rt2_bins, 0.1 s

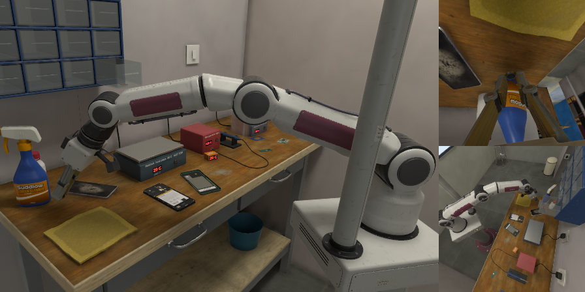R 228 829 911, 18 50 -85, -94 34 0, 17. Camera -583 601 1354, 90 -22 -37, -21 -98 5

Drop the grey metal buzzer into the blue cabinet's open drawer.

0 131 126 138 129 127 126 241
